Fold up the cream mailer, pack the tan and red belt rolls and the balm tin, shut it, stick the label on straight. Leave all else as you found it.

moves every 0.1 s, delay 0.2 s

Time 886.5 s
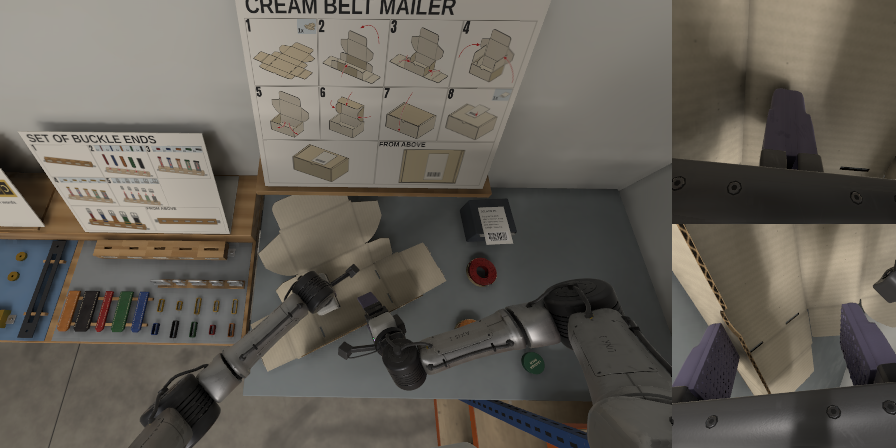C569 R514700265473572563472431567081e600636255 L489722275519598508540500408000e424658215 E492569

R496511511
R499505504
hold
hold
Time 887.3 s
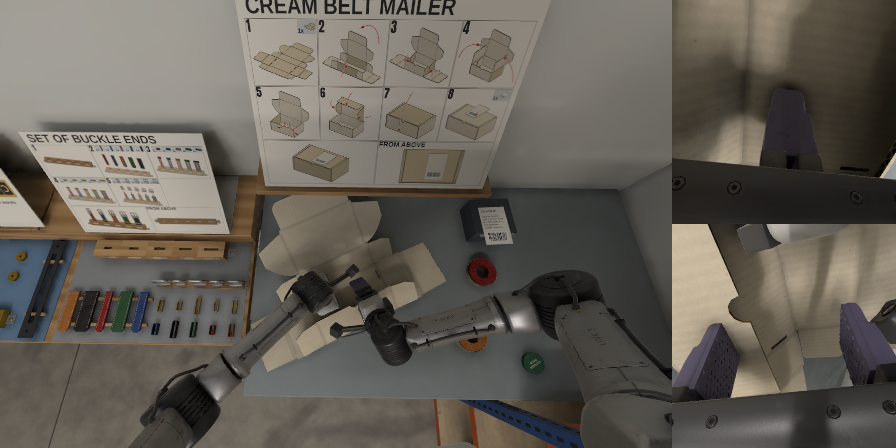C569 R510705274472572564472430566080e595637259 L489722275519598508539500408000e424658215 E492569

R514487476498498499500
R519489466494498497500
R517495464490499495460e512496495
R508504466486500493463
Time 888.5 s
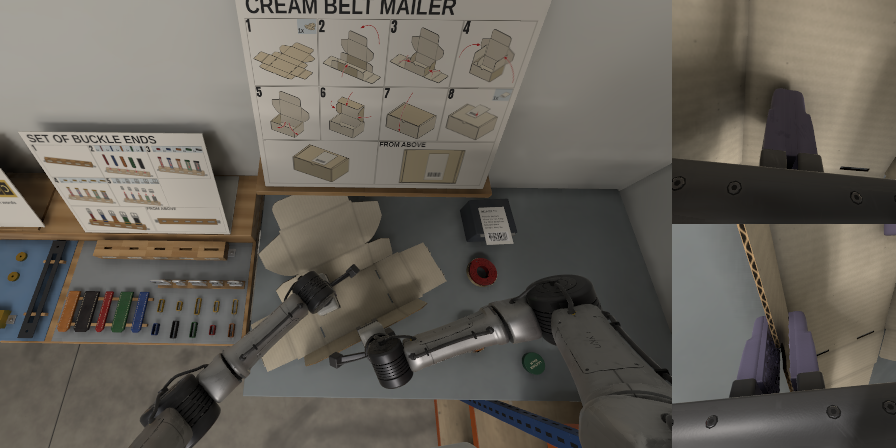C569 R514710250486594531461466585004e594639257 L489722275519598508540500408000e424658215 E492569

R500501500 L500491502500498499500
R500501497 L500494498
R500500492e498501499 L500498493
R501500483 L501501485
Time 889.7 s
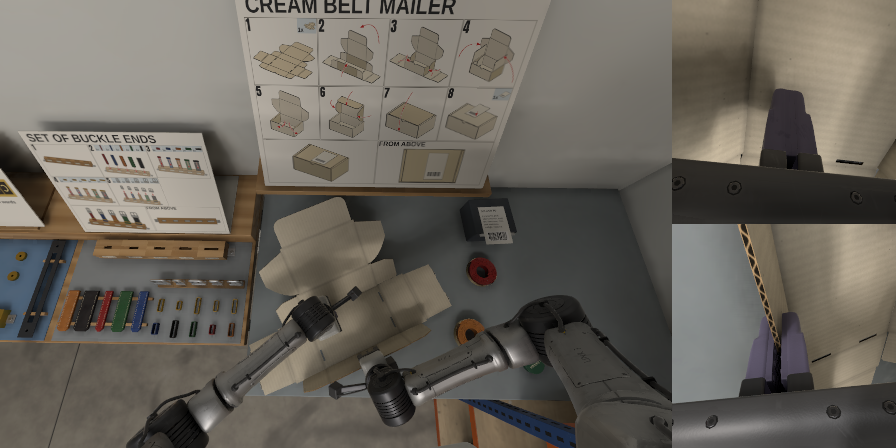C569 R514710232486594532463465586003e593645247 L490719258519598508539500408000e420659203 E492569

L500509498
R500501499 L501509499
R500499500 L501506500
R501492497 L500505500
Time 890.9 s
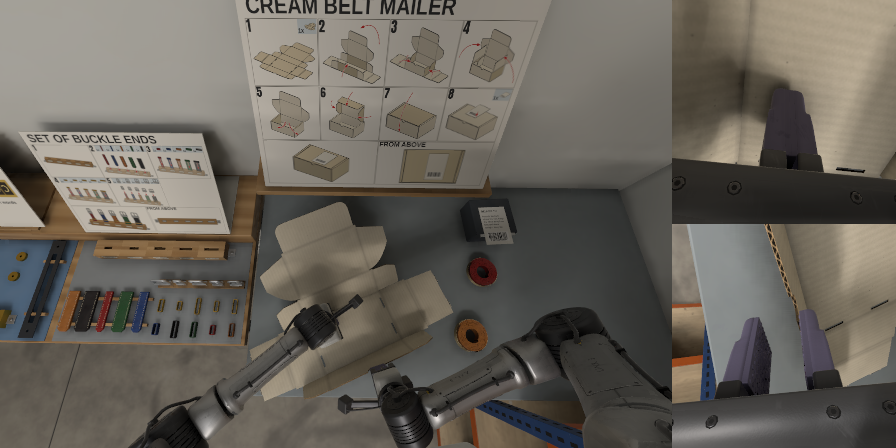C569 R521702225488595529480470593023e601643242 L491722256519598508539500408000e420659202 E492569

R533506498492529504500
R529508503493530503500
R527509507492530502500e518486492
R524510509492530501500e514488496
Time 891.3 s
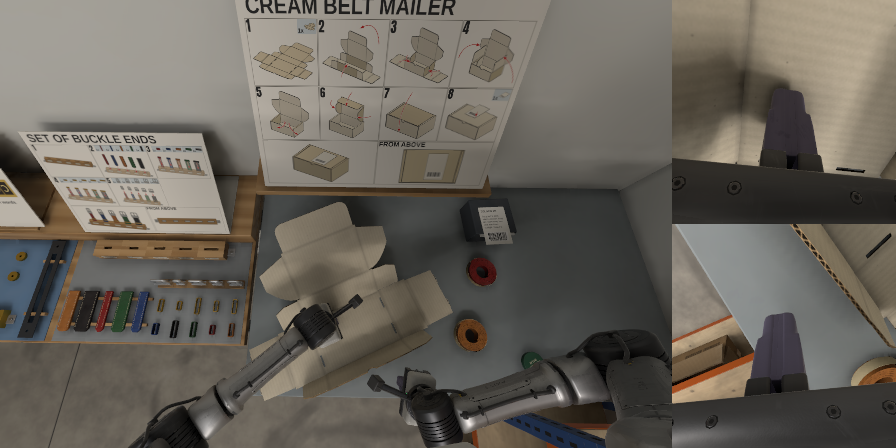C569 R536704222492597522524481595000e615636233 L491722256519598508539500408000e420659202 E492569

R523511512492530500500e512489497
R522511511492530500500e511489496
R522511512492530501500e511488497
R522511512492530501500e511489498
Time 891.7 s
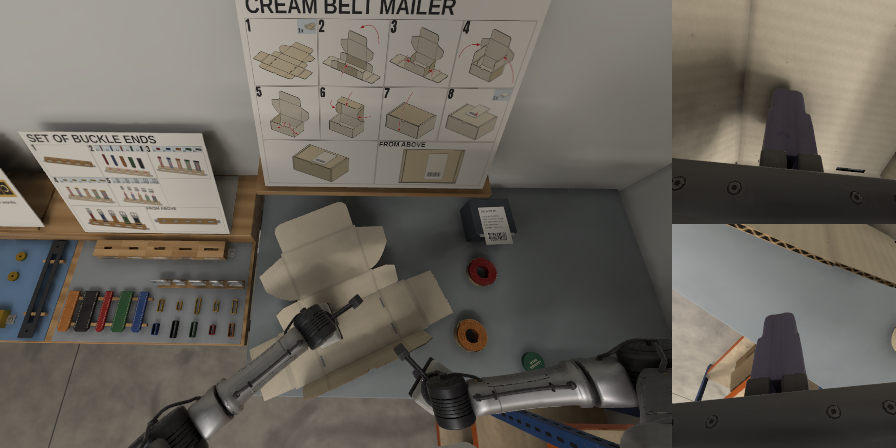C569 R547709226498599512563492577000e622631230 L491722256519598508539500408000e420659202 E492569

R521510511493528500500
R513506507495517500500
R505502502498506500500
hold
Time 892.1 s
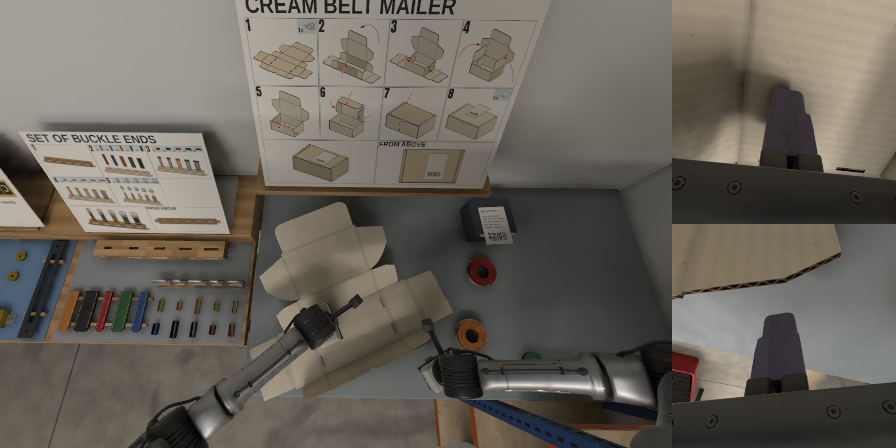C569 R556713231500600502590499543000e626626229 L491722256519598508539500408000e420659202 E492569

hold
R498503514
R496505528
R496504534
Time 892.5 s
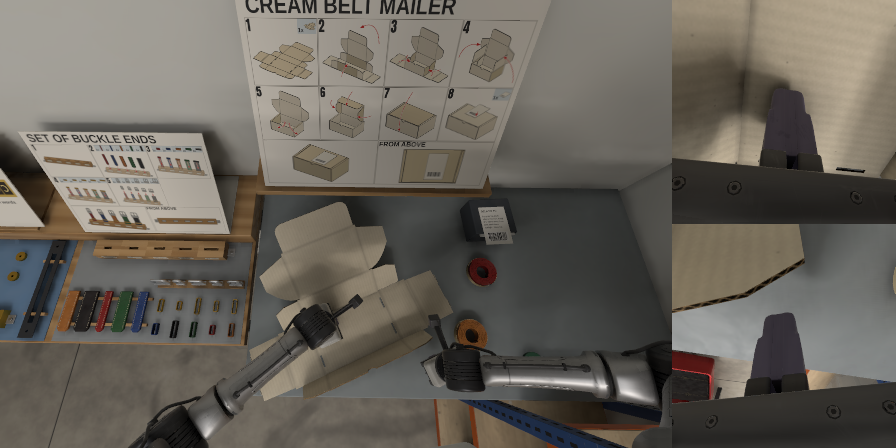C569 R557714231500600500592500538000e626626230 L491722256519598508539500408000e420659202 E492569

R497502529
R495500527
R490500526
R485500524
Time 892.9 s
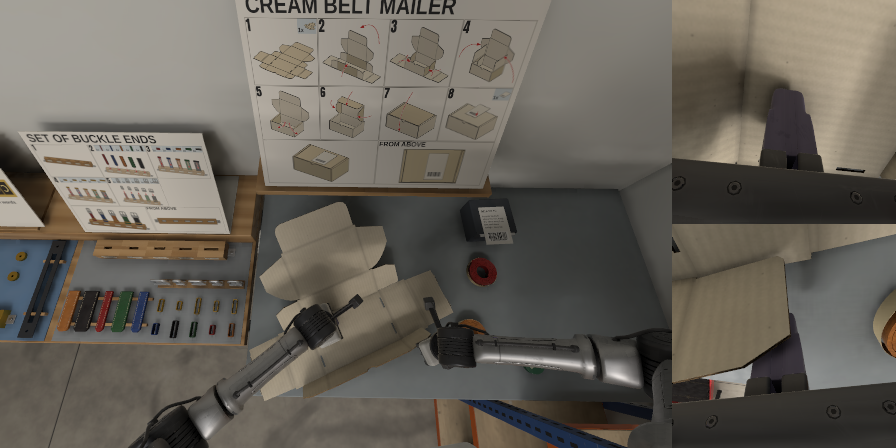C569 R555715244500600500592500539000e624627235 L491722256519598508539500408000e420659202 E492569

R480500520e485508515
R476499515
R474499510
R473500506
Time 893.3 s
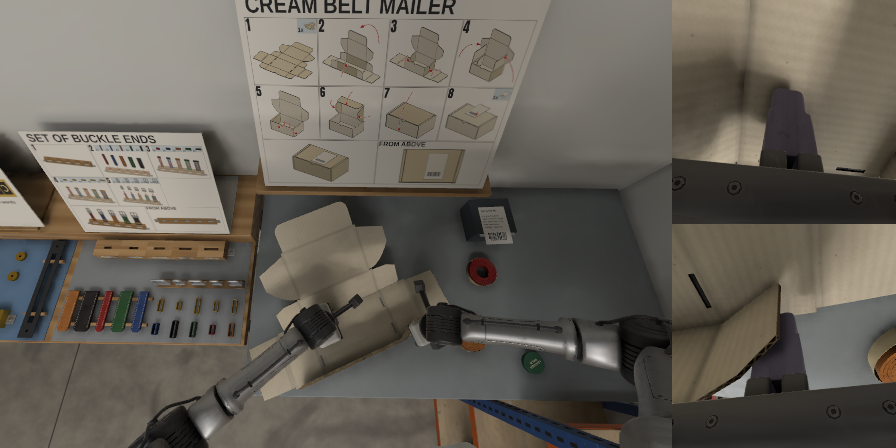C569 R550715253500600500592500539000e619629239 L491722256519598508539500408000e420659202 E492569

R472500503
R472499498
R473500493
R475503488
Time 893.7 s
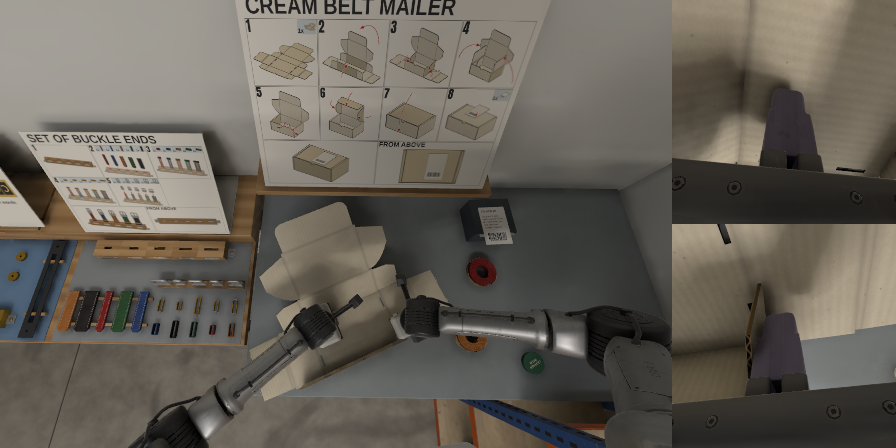C569 R537716256500600500592500539000e609637243 L491722256519598508539500408000e420659202 E492569

R479507484
R486510482
R491510482e492508494
R496506488e497504497
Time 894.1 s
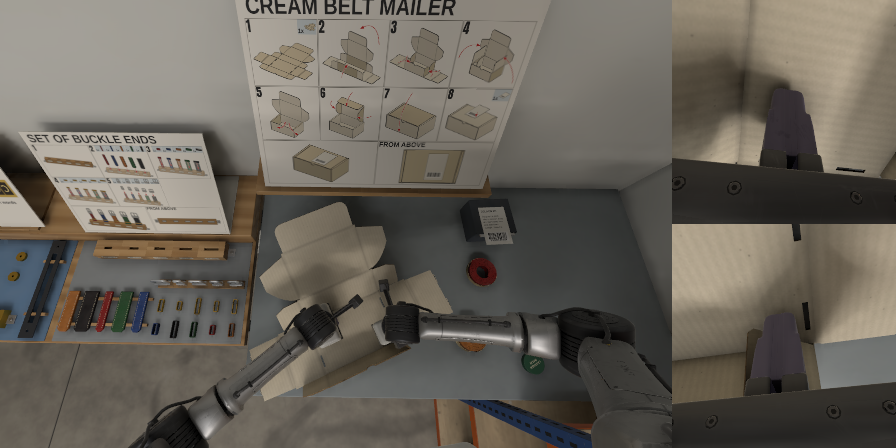C569 R528717252500600500592500539000e604641242 L491722256519598508539500408000e420659202 E492569

Re500501499
hold
hold
hold
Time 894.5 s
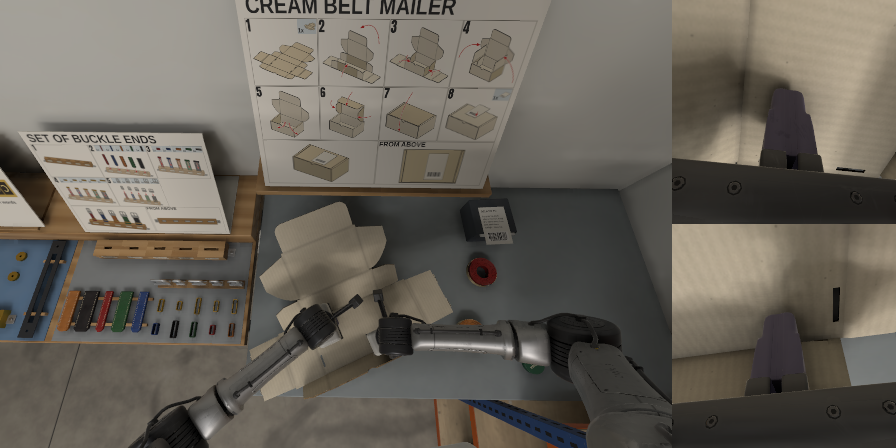C569 R526719247500600500592500539000e601643241 L491722256519598508539500408000e420659202 E492569

R486493504
R475483508
R478465510
R496453512500500501500
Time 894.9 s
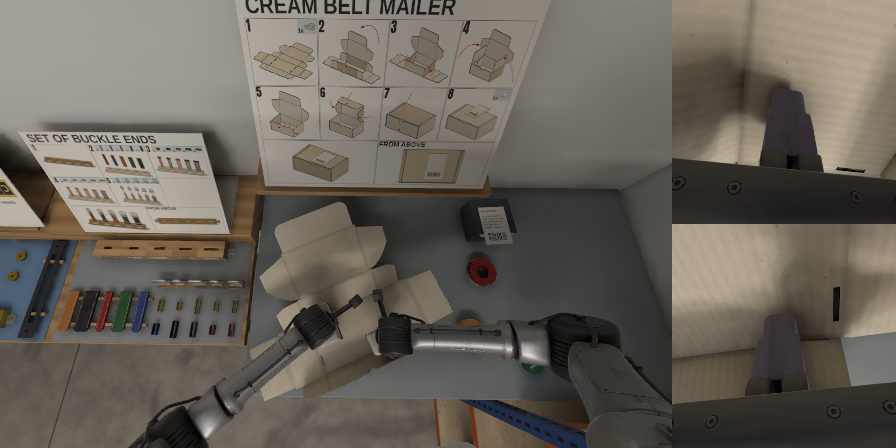C569 R522717248500600500592500539000e598645242 L491722256518598508539500408000e420659202 E492569

R515457520499500504500e524478515
R528470529497500507500
R537484535495500510500
R540495538494500513500
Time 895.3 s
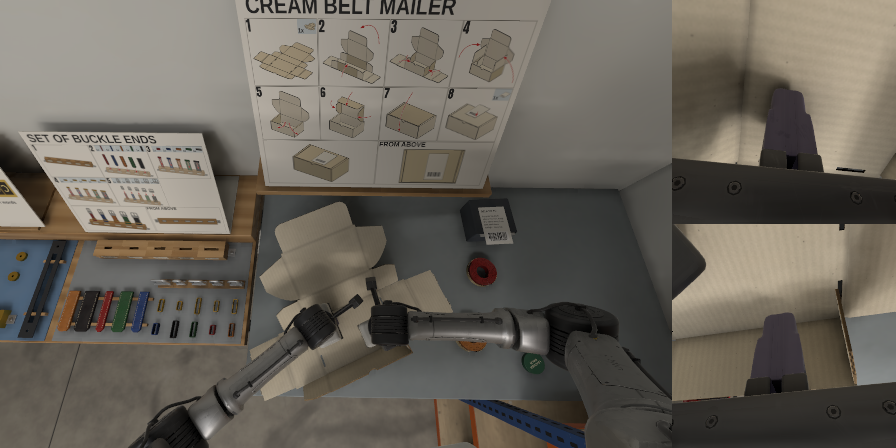C569 R521702253498600499592502539000e602640246 L491722256519598508539500408000e420659202 E492569

R537505542492500517500
R530511545491500521500
R522516547490500524500e508491500
R517519547489500525500e493512494
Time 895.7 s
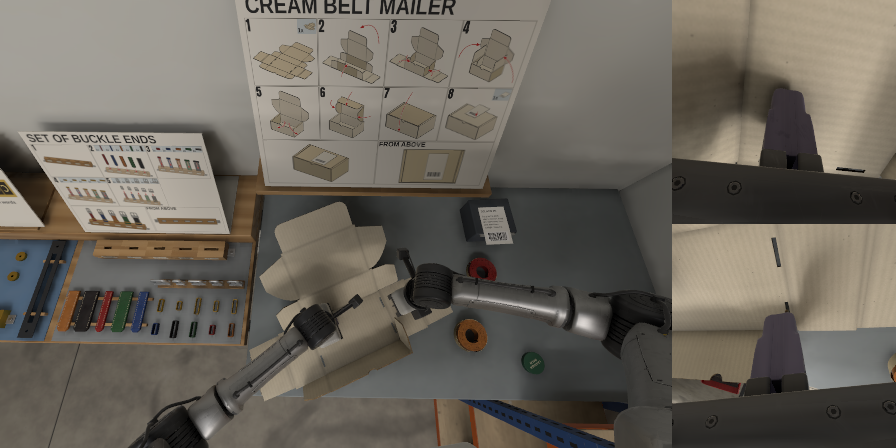C569 R536699269479597490590523538000e618626248 L491722256519598508539500408000e420659202 E492569

R511521545489500525500e480524497
R507520544490500524500e469526507
R495519544492500520500e456526519
R480519544495500515500e443524528
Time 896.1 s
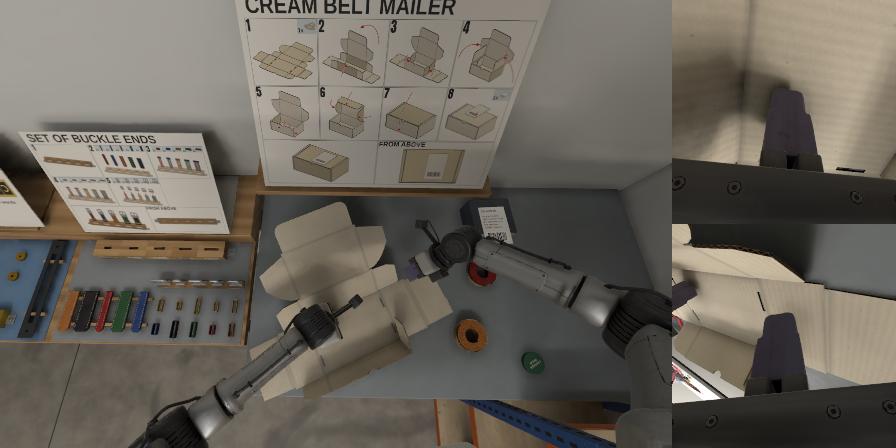C569 R544707291444579476573561530000e613630249 L491722256519598508539500408000e420659202 E492569

R467520529497500509500
R462521506
R473517485500500499500
R491506476501500496500
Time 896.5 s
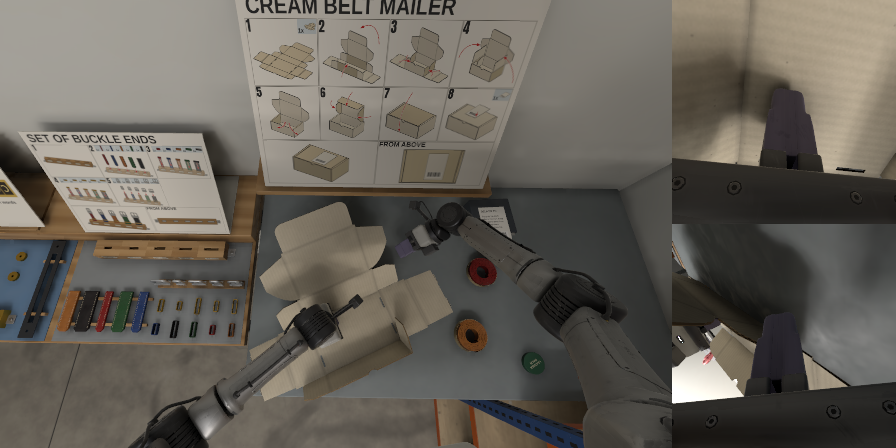C569 R538714306429565471560576525000e596638257 L491722256519598508539500408000e420659202 E492569

R507496473502500495500
R512492473503500495500
R510490474506501494500
R507488476511503492500e537483484
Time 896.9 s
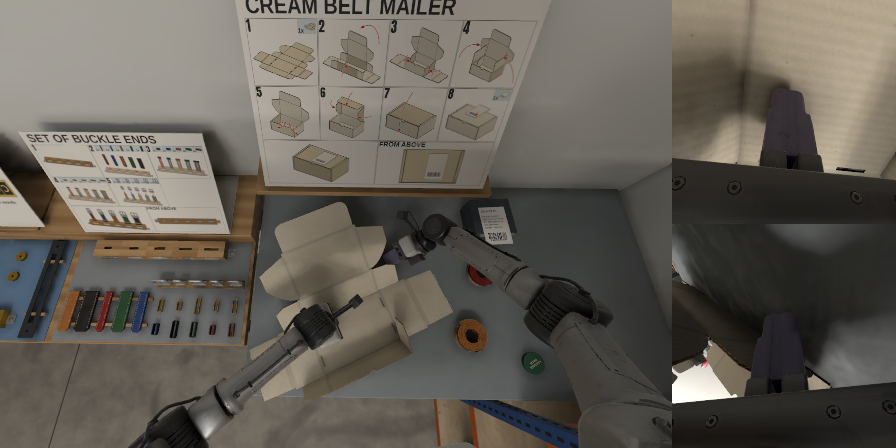C569 R532718298432568472562574526000e597640253 L491722256519598508539500408000e420659202 E492569

R504489478515504489500e533482487
R501491482516504487500
R498492484516504486500
R497493486515504485500
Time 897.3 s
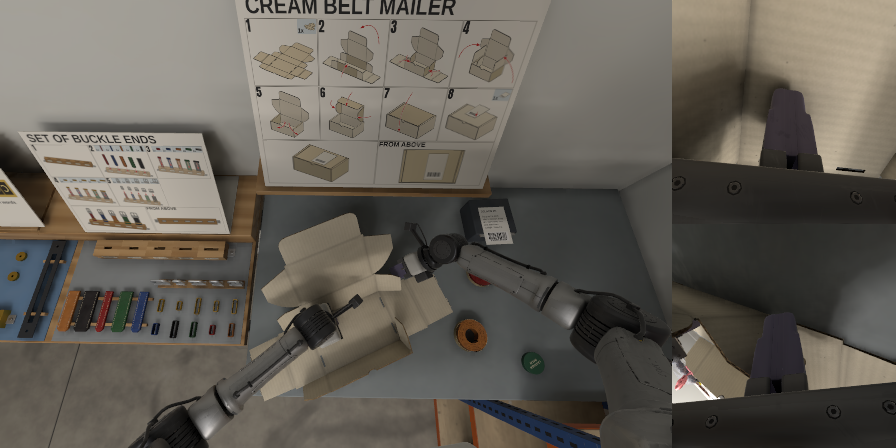C569 R535713287442581488574558534000e614632245 L491722256519598508539500408000e420659202 E492569

R495495486513503483500
R494497486511503480500
R490500486508503479500
R487504484505502478500
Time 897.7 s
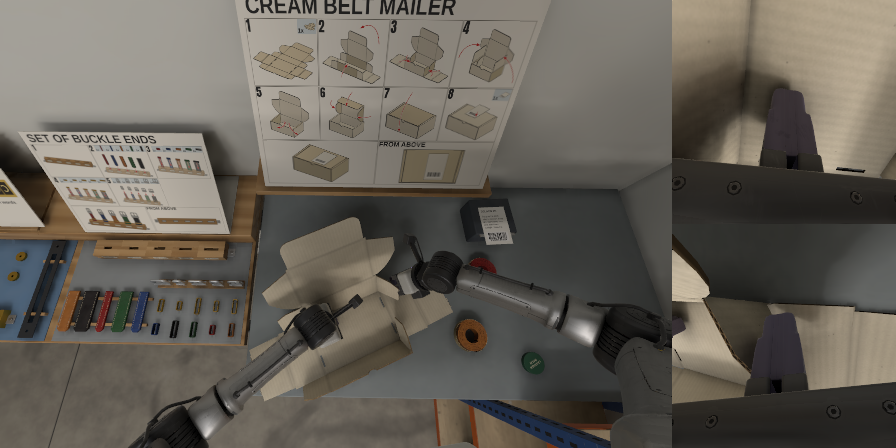C569 R534711281459591505585535540000e615632241 L491722256519598508539500408000e420659202 E492569

R484507484503502482500
R482510483502501488500
R481513484502501493500
R478515486
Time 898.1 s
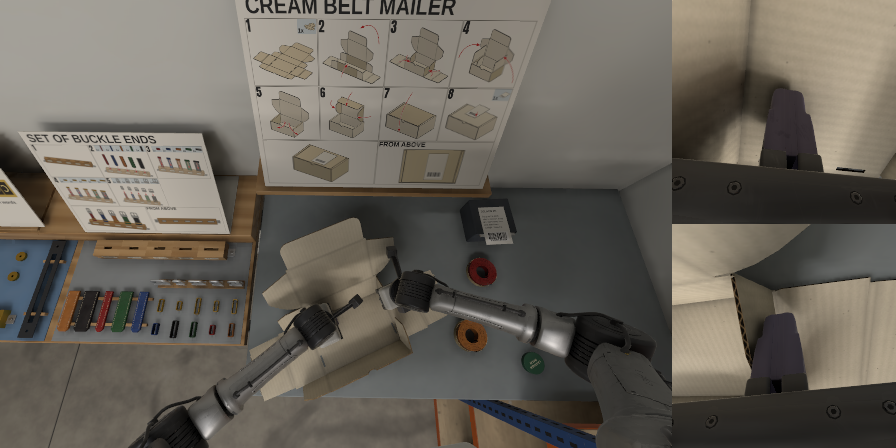C569 R528712274489598515592505538000e604642239 L491722256519598508539500408000e420659202 E492569

R477515492
R480516498
R487512501
R494506501
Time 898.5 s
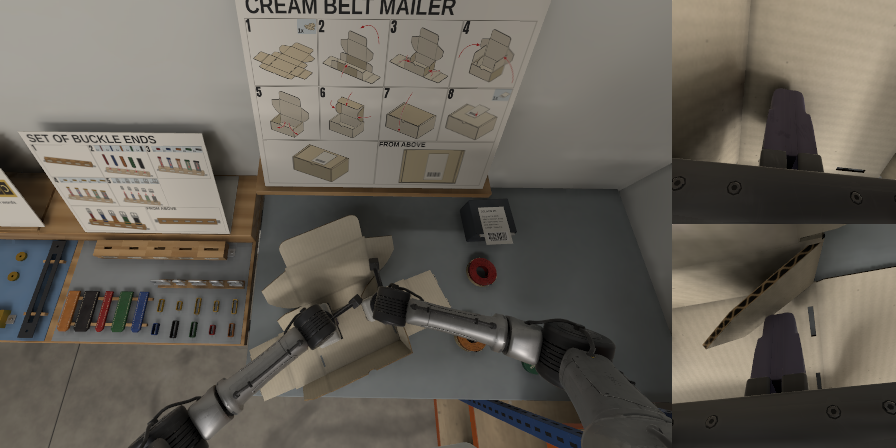C569 R520717270493598517593500538000e597647237 L491722256519598508539500408000e420659202 E492569

hold
hold
R500500498499500500500
R496497488497500499500
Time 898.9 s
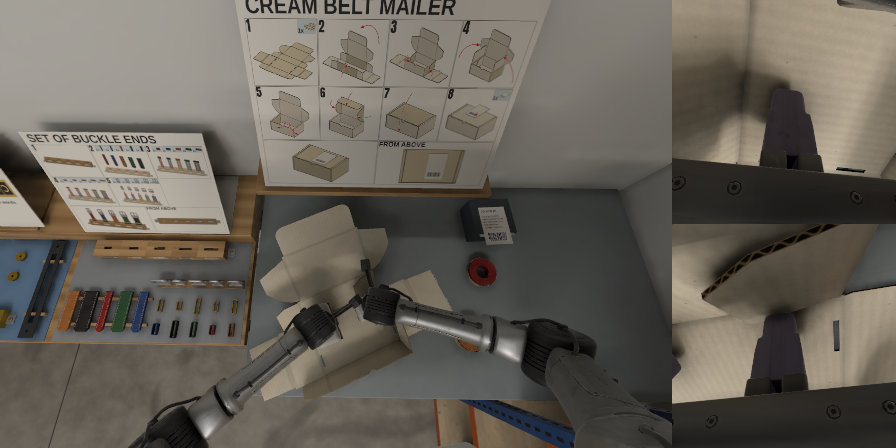C569 R516720271493598516592500538000e593649238 L491722256519598508539500408000e420659202 E492569

R491495476493499499500
R493499473489499503500
R499505478487499508500
R505509483486499511500
